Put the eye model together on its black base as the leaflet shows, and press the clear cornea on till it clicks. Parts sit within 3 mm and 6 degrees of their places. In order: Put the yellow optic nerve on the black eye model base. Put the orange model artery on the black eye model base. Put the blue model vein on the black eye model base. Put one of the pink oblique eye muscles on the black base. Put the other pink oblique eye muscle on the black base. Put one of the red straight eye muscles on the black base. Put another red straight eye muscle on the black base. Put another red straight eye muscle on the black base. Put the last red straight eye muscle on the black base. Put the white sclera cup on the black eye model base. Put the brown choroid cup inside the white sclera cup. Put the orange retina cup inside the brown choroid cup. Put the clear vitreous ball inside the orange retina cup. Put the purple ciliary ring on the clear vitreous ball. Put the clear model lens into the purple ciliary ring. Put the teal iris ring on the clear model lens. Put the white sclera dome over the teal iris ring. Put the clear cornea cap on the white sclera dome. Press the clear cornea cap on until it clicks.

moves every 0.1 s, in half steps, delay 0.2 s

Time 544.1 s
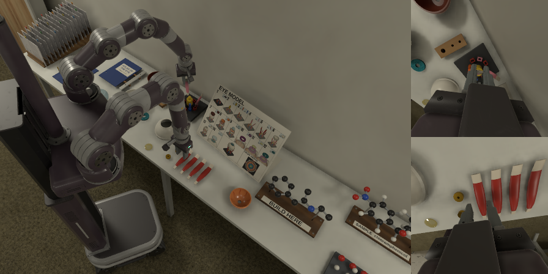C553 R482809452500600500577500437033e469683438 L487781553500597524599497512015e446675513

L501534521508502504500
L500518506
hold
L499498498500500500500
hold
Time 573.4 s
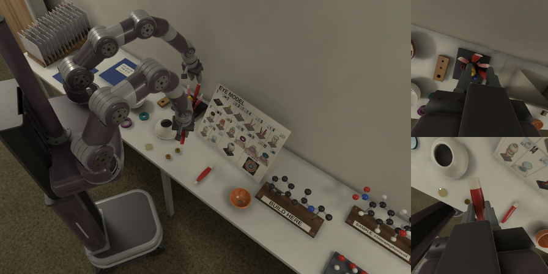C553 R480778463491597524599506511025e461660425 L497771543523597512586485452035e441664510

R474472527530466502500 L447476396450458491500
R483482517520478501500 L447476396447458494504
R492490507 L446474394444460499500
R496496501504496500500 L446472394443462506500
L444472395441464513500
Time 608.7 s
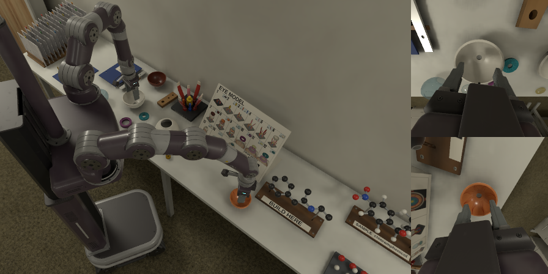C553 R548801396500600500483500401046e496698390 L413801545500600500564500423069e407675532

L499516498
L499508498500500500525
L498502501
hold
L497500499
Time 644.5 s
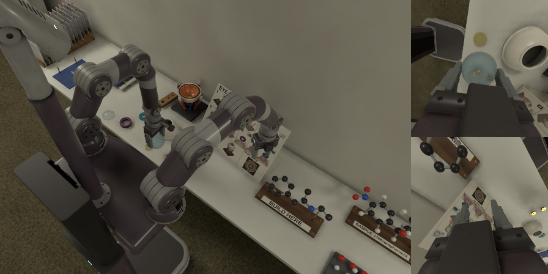C553 R569764422500600500404500473052e529659389 L455796463499600500557500582079e447670453

B501495497
B504498487
B507496472
B510492458
B513489445
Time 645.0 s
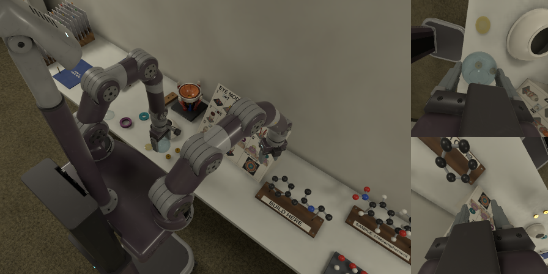C553 R574764417500600500403500475052e534659384 L461796460500600500559500581079e455670451

B516488435
B517487429
B517486426
B517486425
B517487429
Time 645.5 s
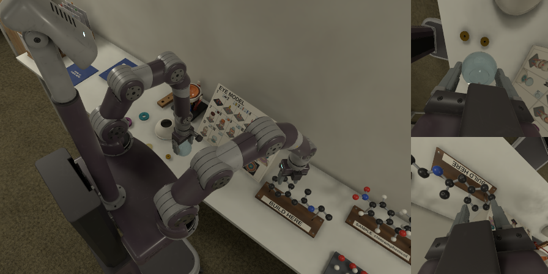C553 R592764386500600500400500497052e546659361 L492796453499600500575501566079e485670445

B515488436
B513490444
B510492457
B507495471
B504498486
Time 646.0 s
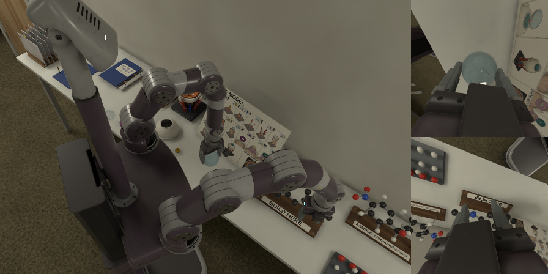C553 R603765349500600501402500521052e552659338 L521796438499600500589501546079e511670434

hold
hold
hold
hold
hold
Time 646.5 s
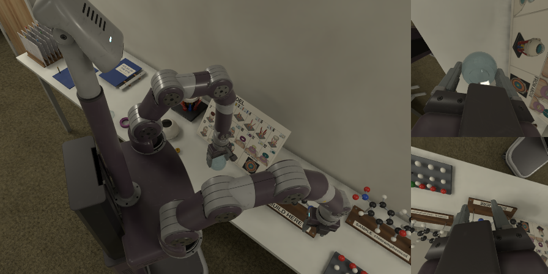C553 R604764344500600500403500525052e553659336 L525796436500600500590500543079e514670433

L495490508500498500500
L489482521500494500500
L480468539500488500500
L475456554500484500500
L468446569500480500500
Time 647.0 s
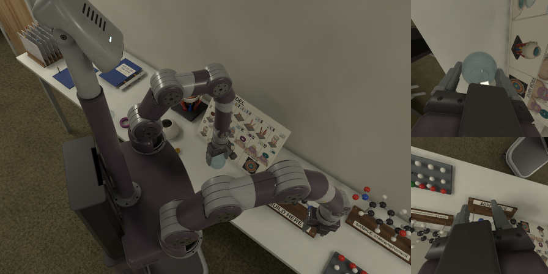C553 R604764344500600500403500525052e553659336 L524794439499600500589500546079e511667436

L464440581500478500500
L463438584500476500500
L462436587501474502500
L462434587501474502500
L461436585503476501500
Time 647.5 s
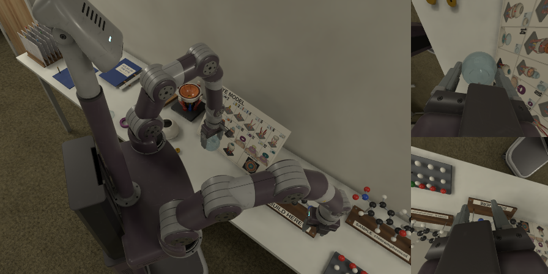C553 R604764344500600500403500525052e553659336 L516779459500600499578500562079e497654448

L462436587503476501500
L462436587501476502500
L462438589501476502500
L463442590503474501500
L461454591502474499500
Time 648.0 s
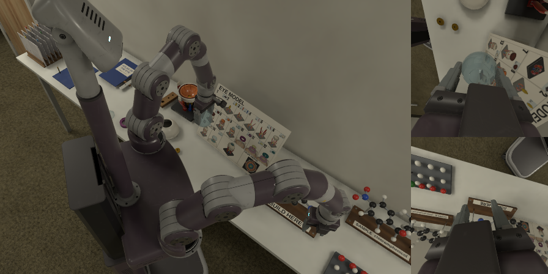C553 R604764344500600500403500525052e553659336 L506763482500600499563501578079e483646454

L458470594502474499500
L459492596501472502500
L459512596501472502500
L459528596503472501500
L457538597503472501500
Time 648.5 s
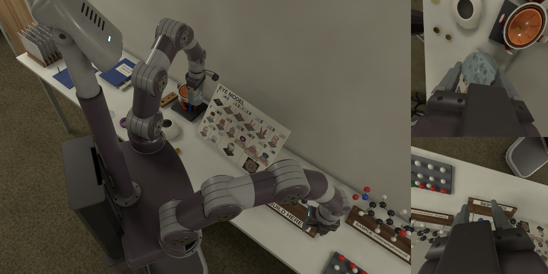C553 R604764344500600500403500525052e553659336 L496756506500600499543501591079e476649465

L457542592503474501500
L460542589502474499500
L465540579504478499500
L470534564504482500500
L481524541503488501500
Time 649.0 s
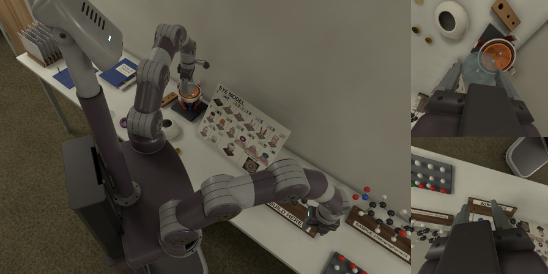C553 R604764344500600500403500525052e553659336 L486767531500600498520502598079e471667481

L489516523503492501500
L495506508
hold
L499494498500500500500
hold
